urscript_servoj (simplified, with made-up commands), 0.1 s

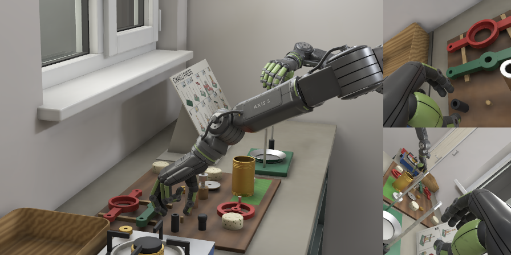R joints 53 27 -35 68 113 -78 -80, 549 -78 207, 11 58 -81, -15 81 56, 30, tips 15 25 124, 21 69 126, 4 70 125, -12 70 122, -28 72 109. L joints 68 93 -97 87 56 -34 59, 390 641 65, 0 0 -100, -78 -63 -1, 34, tips 16 -23 124, 24 -71 126, 7 -73 125, -10 -40 66, -21 -39 59. Torso joints 407. Base. Camera -394 1657 588, 57 -78 -25, -80 -60 2
right: servoj([0.9226, 0.4761, -0.6115, 1.1945, 1.9682, -1.3539, -1.4021])
right: rq_move(176)
right: set_thumb([0.015, 0.025, 0.124])
right: set_index([0.021, 0.069, 0.126])
right: set_middle([0.004, 0.070, 0.125])
right: set_ring([-0.012, 0.070, 0.122])
right: set_little([-0.028, 0.072, 0.109])
left: servoj([1.1810, 1.6180, -1.6869, 1.5235, 0.9837, -0.5915, 1.0234])
left: rq_move(164)
left: set_thumb([0.016, -0.023, 0.124])
left: set_index([0.024, -0.071, 0.126])
left: set_middle([0.007, -0.073, 0.125])
left: set_ring([-0.010, -0.040, 0.066])
left: set_little([-0.021, -0.039, 0.059])
set_torso([0.407])
set_base([0.000, 0.000, 0.0000])

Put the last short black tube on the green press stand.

right: servoj([0.9220, 0.4767, -0.6113, 1.1962, 1.9683, -1.3535, -1.4014])
right: rq_move(175)
left: servoj([1.1567, 1.5886, -1.7049, 1.4958, 0.9491, -0.5570, 1.0723])
left: rq_move(175)
left: set_thumb([0.016, -0.024, 0.124])
left: set_index([0.024, -0.070, 0.126])
left: set_middle([0.007, -0.072, 0.125])
left: set_ring([-0.010, -0.040, 0.067])
left: set_little([-0.021, -0.039, 0.060])
set_base([0.000, 0.000, 0.0001])
